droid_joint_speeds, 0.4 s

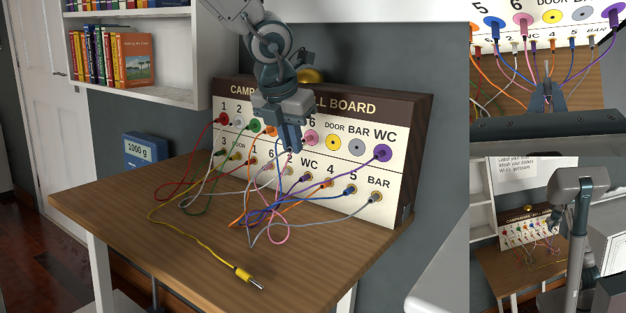R joints 0 34 -11 96 31 29 -43, 683 -56 180, 42 8 -90, 18 -98 0, 12. Torso joints 575. Camera 160 -542 394, 58 75 -32, 79 -61 1

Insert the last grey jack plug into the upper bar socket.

[0.17, 0.39, -0.03, -0.67, -0.02, 0.31, -0.01, 1.00, -0.001]
